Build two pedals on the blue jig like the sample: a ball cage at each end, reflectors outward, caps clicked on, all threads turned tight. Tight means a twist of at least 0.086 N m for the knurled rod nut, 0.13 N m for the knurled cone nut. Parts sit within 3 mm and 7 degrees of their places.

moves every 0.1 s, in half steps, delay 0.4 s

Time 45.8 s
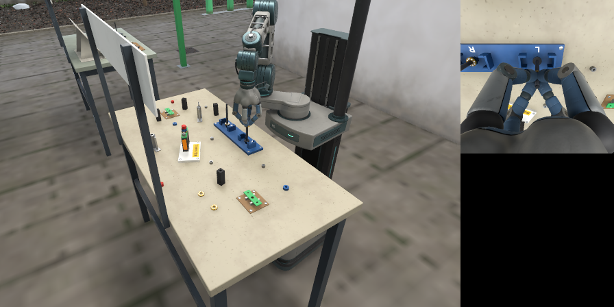C536 R511657520500600500477500403005t500488654i513500655m500512655r488500655e531559580

R500530503e499506482
R501516501e497502489
Re497498491
Re499498496
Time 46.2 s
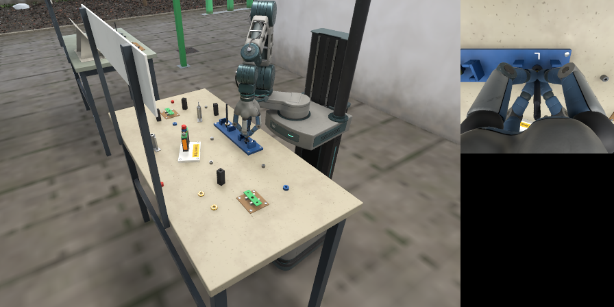C536 R511669520500600500477500403005t500488654i513500655m500511655r488500655e529559574

hold
R500500500
hold
hold
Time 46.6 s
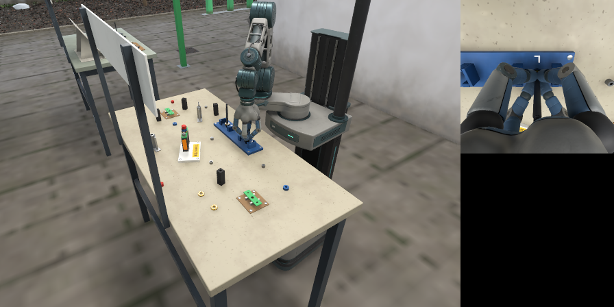C536 R511672520500600500477500403005t500488654i513500654m500511655r488500655e529559571

hold
R500500500
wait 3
Rt500508496i486500492m500486491r514500492
R501502501t500504498i493500496m500493496r507500496
R500506503t500499500i501500500m500501500r499500500
Rt500497500i503500500m500502500r497500500
Rt500496500i504500500m500504500r496500500
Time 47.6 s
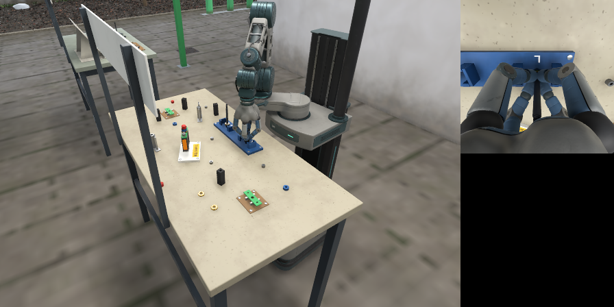C536 R511672520500600500477500403005t500488654i513500655m500512655r488500655e529559571

hold
hold
Ri502500500
Rm500502501
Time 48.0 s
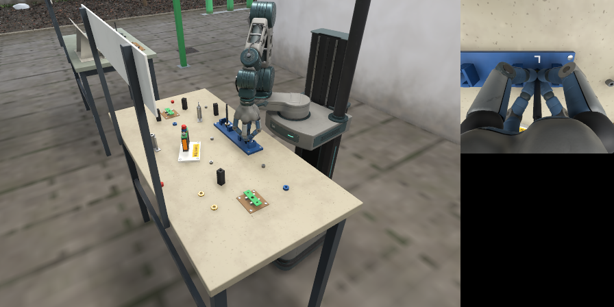C536 R511672520500600500477500403009t500485654i515500654m500514655r486500654e529559571

R500498500t500493501i507500501m500511502r492500501
R500484500t500489502i511500502m500517502r488500502
R500464500t500489502i511500502m500516502r488500502
R500434500t500493502i508500502m500508501r492500502
R500412500t500496501m500502501
R500406500r498500501e512500547
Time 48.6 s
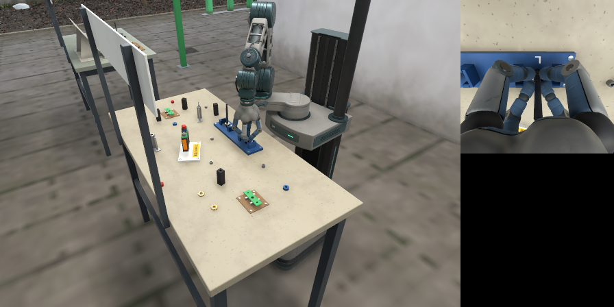C536 R511671520500600500477500403026t500478655i522500655m500523656r478500655e529559572

R500412500e508498534
R496430504i501500500r499500500e508500526
R487448510r499500500e510504521
R467464535501504499500e518502524
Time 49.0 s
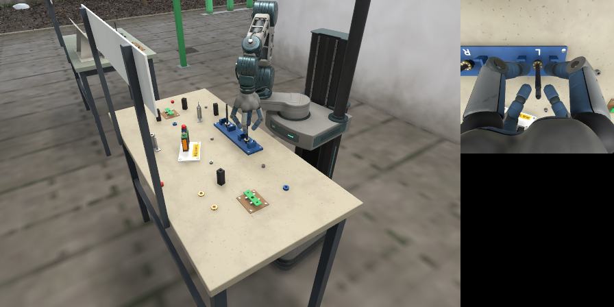C536 R511657520500600500477499403041t500471657i529500657m500531657r471500657e532560581

R444476560500510500500e528500526
R428486578500516500500
R418494588500518500500
R414500592501522501500
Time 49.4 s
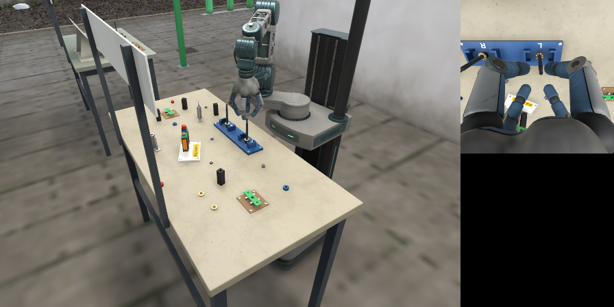C536 R509643522500600500477500403042t500470657i530500657m500531657r470500657e534560587

R412504593501524501500
R412510590501524501500
R412514590501524501500
R414518592501524501500
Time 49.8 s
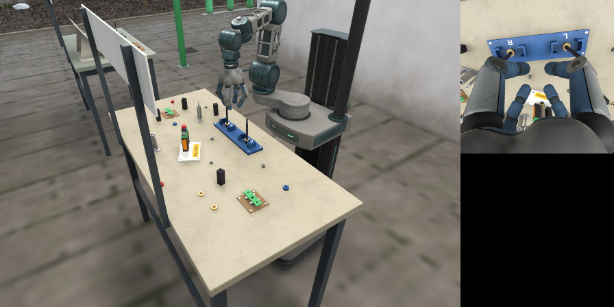C536 R491640542501600499463500407042t500470657i530500657m500531657r470500657e542560592

R414520589501524501500e451504498
R416526586503522503500
R422530584503516503500
R434532567500510503500
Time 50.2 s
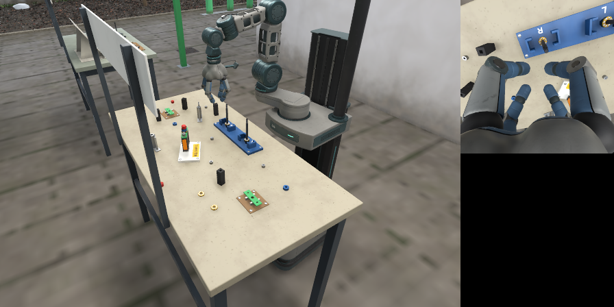C536 R475642560501600499449500414042t500470657i530500657m500531657r470500657e539559589

R448532550500506503500
R467530532
R484526515501502501500
R493514504
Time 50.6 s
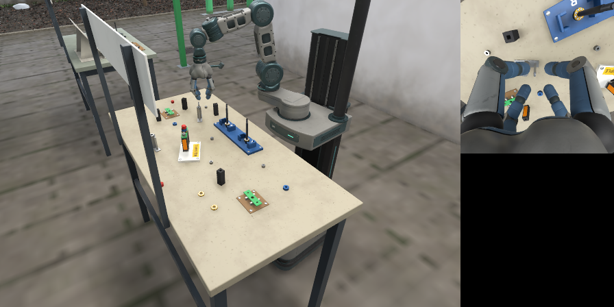C536 R458648578501600500438500421042t500470657i530500657m500531657r470500657e527560589

hold
hold
hold
hold
